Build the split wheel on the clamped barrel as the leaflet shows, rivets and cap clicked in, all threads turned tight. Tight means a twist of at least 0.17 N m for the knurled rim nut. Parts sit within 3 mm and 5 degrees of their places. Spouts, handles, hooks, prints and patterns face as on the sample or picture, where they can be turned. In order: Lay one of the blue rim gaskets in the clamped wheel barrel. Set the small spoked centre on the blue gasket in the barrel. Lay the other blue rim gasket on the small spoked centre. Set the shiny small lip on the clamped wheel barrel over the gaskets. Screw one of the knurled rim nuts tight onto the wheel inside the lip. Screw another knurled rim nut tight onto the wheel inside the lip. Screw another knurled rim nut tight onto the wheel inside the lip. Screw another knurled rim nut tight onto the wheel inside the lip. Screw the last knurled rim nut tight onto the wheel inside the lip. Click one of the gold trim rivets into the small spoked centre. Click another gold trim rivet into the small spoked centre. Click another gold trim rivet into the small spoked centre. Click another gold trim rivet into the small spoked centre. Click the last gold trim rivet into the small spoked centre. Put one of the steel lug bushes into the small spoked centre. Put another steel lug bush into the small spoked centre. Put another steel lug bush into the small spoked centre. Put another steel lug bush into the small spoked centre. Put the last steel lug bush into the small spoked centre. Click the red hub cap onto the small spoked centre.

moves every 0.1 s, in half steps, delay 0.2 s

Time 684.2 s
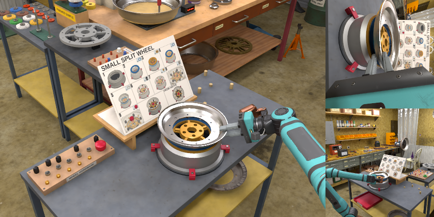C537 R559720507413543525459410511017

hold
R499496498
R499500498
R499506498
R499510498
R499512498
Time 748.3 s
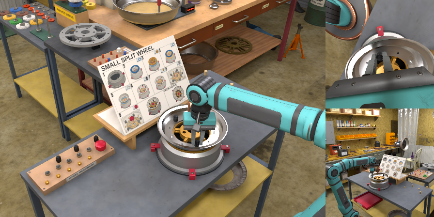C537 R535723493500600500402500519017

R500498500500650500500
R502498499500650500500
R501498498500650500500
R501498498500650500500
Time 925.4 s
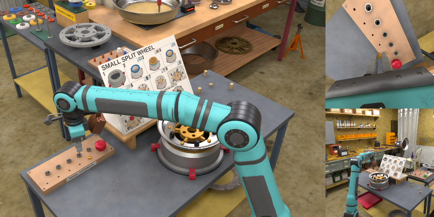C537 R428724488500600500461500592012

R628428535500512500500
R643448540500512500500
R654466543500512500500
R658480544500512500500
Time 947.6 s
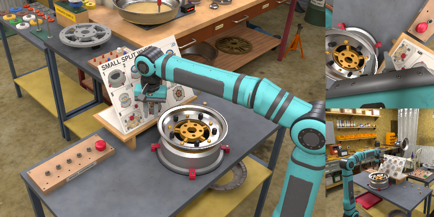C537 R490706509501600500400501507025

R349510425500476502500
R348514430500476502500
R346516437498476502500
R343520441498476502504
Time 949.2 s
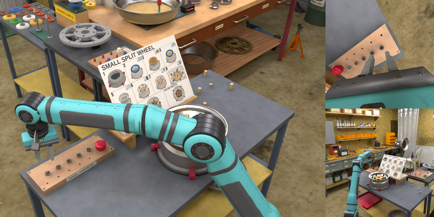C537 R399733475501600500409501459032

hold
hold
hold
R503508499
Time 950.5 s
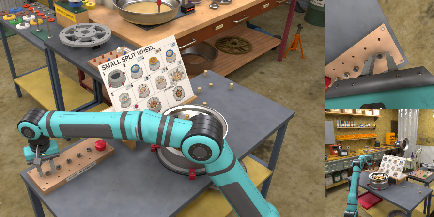C537 R398746475500600500409500459032

R503496499500500500482
hold
hold
hold
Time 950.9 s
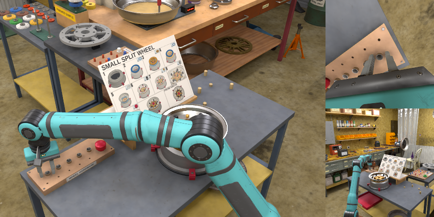C537 R398747475500600500409500459030

hold
R503496499500500500494
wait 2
R502480501
R502458501
R504424500
R508396501
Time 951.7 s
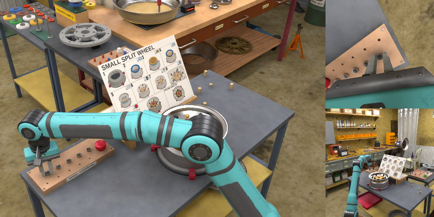C537 R398746475500600500409500459018

R520372505500504500500
R534358511500506500500
R557360519500508500500
R579368528500508500500
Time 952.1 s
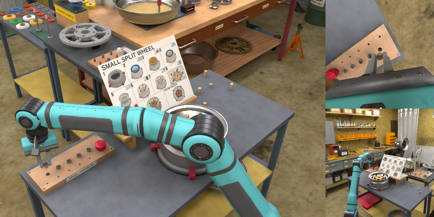C537 R400730475500600500408500460018

R603392534500508500500
R622414541500508500500
R638438548500508500500
R647456552500508500500
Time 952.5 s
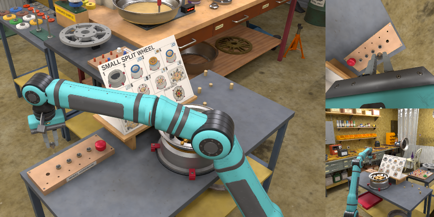C537 R410712479500600500407500463018

R653470554500508500500
R655480553500508500500
R657484554503510499500
R655486553503510499500
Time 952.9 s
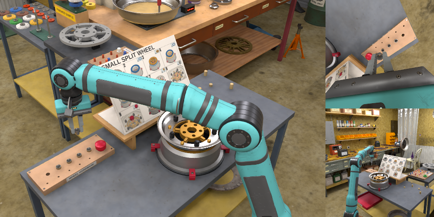C537 R435703488500600499405499468018

R655490555503510499500
R655492554500508500500
R657496555500508500500
R657498555500508500500
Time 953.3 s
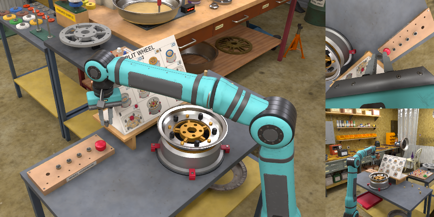C537 R460702497500600500404500474018

R655502555500508498500
R655504555500508498500
R656506555500508498500
R656510555502508500500
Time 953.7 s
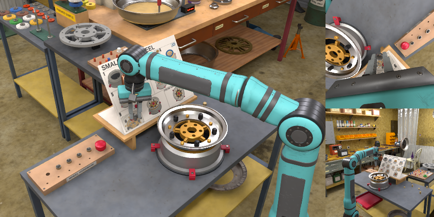C537 R485702506499600499402499478018

R653520552502510500500
R647534551502510498500
R628556544
R603576538500506498500
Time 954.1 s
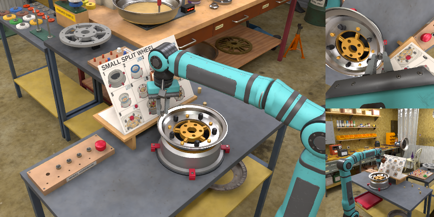C537 R509704515499600499402499483018

R569582523
R538574514
R516548504
R506524501
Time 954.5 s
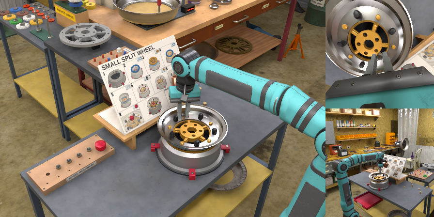C537 R525716520500600499401499486018

R502506498502500500500
hold
hold
hold
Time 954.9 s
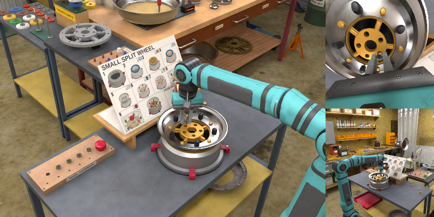C537 R526721521500600500401500486018

hold
R502500500
R502504500
R502508500
R502510498
R502512498
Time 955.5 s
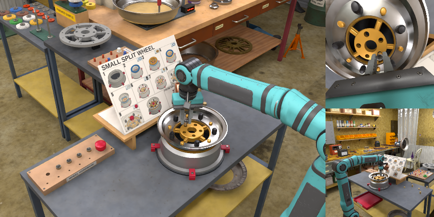C537 R526721521500600500401500486018

R500512498
R500514498500500500490
R500516498
R500516500
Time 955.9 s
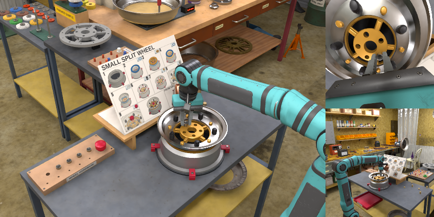C537 R526723521500600500401500486018

R502518500
R502520500
R502522498
R500524498
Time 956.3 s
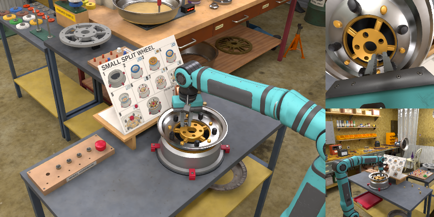C537 R526724521500600500401500486017

R500528498
R500534498
R500538498
R500498500500500500500
hold
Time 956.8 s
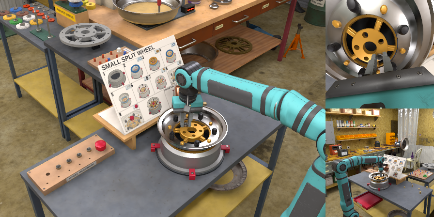C537 R526725521499600501401499486017

hold
hold
hold
hold
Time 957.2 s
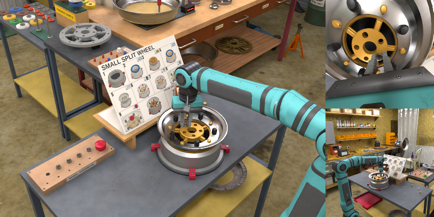C537 R526725521500600500401500486017

R502498498500500500500
R502496498
hold
R502494498
hold
hold
R502494498500500500510
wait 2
R500498500
R498488498
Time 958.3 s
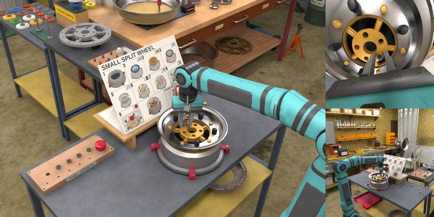C537 R526724521500600500401500486027

R496468497
R485442492
R466418483500498500500
R436414469500494500500
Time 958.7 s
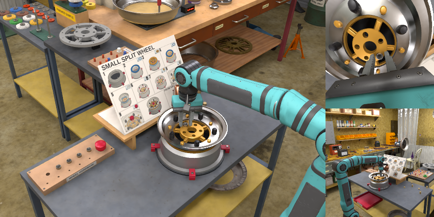C537 R526723521500600500401500486027

R405424454500488500500
R381446444500484500500
R365466435500480500500
R354482434500478500500
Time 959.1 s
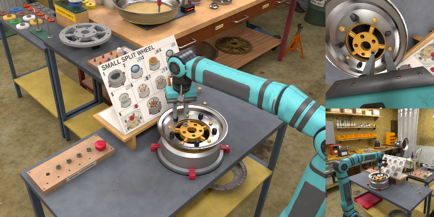C537 R518710517500600500401500484027

R351492433500478502500
R347500437500478502500
R347504438498478501500
R346506443497478501500
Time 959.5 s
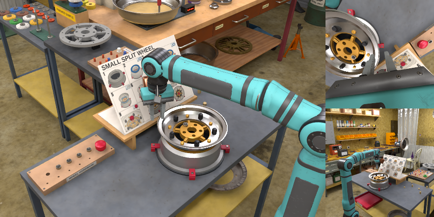C537 R492706506500600501404501471027

R345510446497478501500
R346512449499478502503
R345516452499478502500
R345518455499478502500
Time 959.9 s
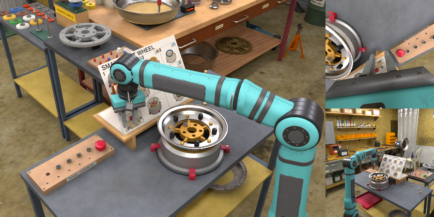C537 R470707498501600500408501461027

R343522460499478502500
R343528463499478502500
R344532466499478502500
R350544468499480502500
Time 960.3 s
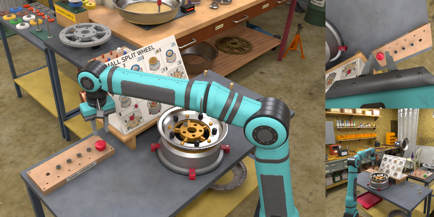C537 R445710491500600500413500450030

R361560470500480500500
R382580476500482500500
R410598480502484501500
R440600488500488503500
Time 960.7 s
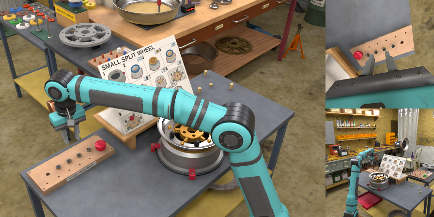C537 R417718485501600500421500439030

R468590492500492503500
R485564495
R497536497
hold
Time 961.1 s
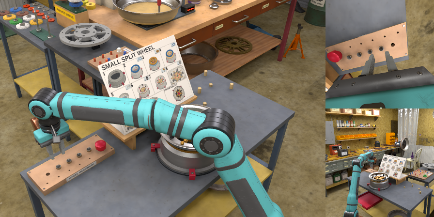C537 R407734483500600500425500434030

hold
hold
R500508500
R500520500
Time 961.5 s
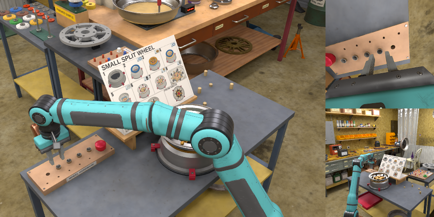C537 R407737483500600500425500433030

R501530499
R503534500
R504534498
R503532500
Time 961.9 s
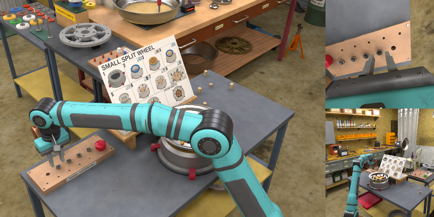C537 R407742483500600500425500433030

R503522500
hold
hold
hold
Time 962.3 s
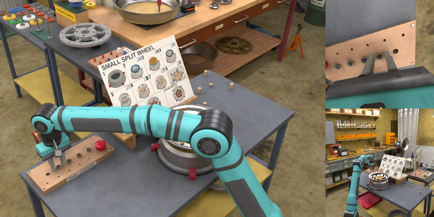C537 R407746483500600500425500434030

R503496500500500500483
hold
hold
hold
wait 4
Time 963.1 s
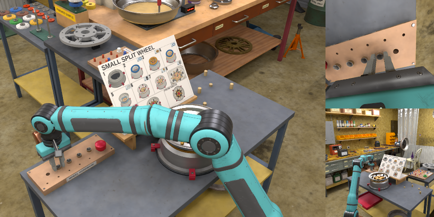C537 R407746483500600500425500434018

hold
R501496499500500500493
R501496499500500500504
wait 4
R503480500
R504458498
R506424500
R508398500
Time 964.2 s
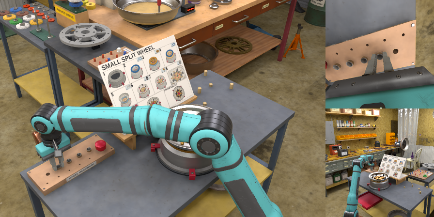C537 R406746483500600500425500433018

R519372503500504500500
R532356507500506500500
R553358512500508500500
R573368516500506500500
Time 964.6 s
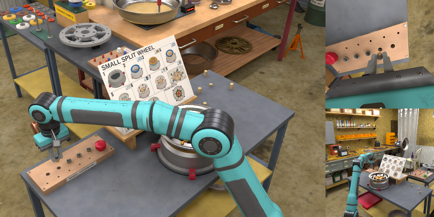C537 R408730483500600500425500434018

R597392522500506500500
R616412526500506500500
R637438532500508500500
R649456535500508500500
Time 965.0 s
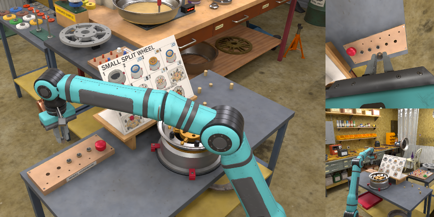C537 R417711485500600500423500437018

R658470535500508500500
R660478537500508500500
R662484537501508498500
R663488537501508498500
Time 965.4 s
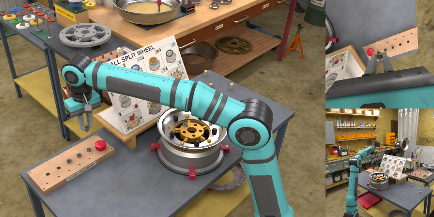C537 R439703491500600500420499440018

R664492538501508498500
R663496538500508500500
R663500538500508500500
R662502538500508500500
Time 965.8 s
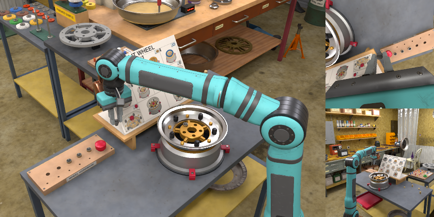C537 R465701497500600500417500444018

R661506538501508498500
R661510537501508498500
R660520537501508498500
R653534536501508498500
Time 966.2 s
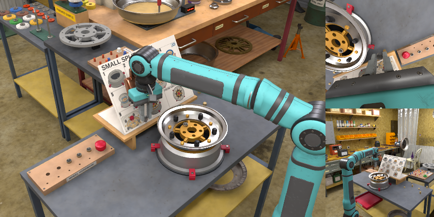C537 R494702504499600499414499448018

R632556531501508498500
R606576523
R569584515
R539576507
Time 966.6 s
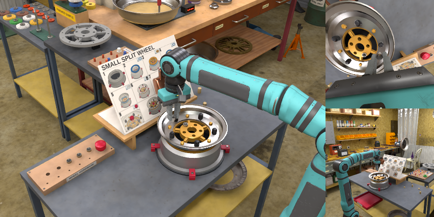C537 R518708510500600499412499452018

R517550502
hold
hold
hold
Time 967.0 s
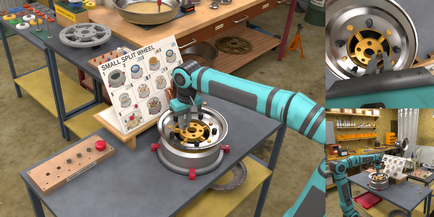C537 R525720511500600500412500453018

hold
R501498498
R501500498
R501504498
R501508498
R501512498
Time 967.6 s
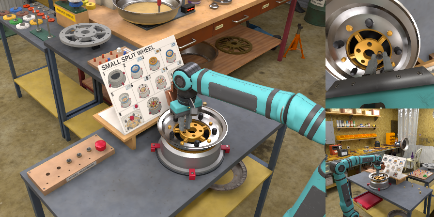C537 R525721511500600500412500453018

R501514498
R501514498
R501514498500502500490
R501516498
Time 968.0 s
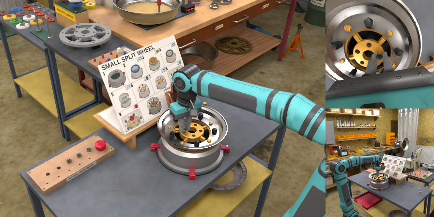C537 R525723511500600500412500453018

R500516500
R500520500
R500522500
R501524498
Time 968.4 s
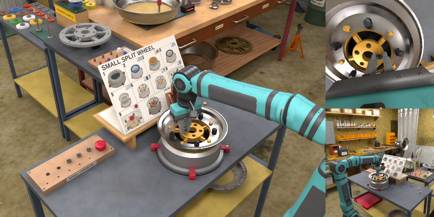C537 R525724511500600500412500453018

R501524498
R501528498
R501534498
R501538498500500500500
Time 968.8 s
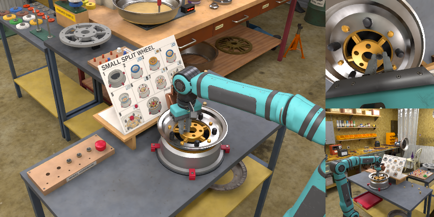C537 R525724511500600500412500453018

R500498500
hold
hold
hold
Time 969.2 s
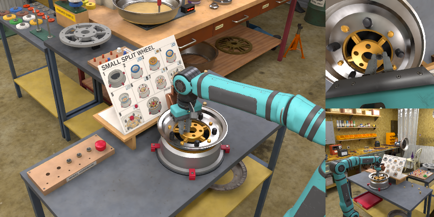C537 R525725511500600500412500453018

hold
hold
R501496498
R501494498
hold
hold
R501494498500500500510
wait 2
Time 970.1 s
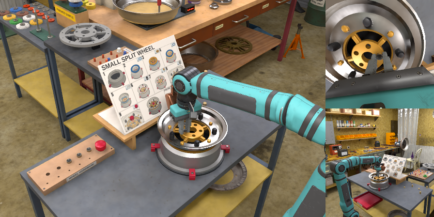C537 R525725511500600500412500453026

hold
R500486500
R498466499
R485442494502498501500
R466422487
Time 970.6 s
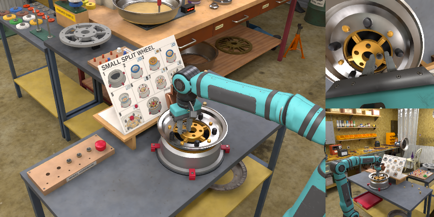C537 R524723511500600500412500453028

R436422475500494500500
R404438467500490500500
R377464458500486500500
R359488453500484500500
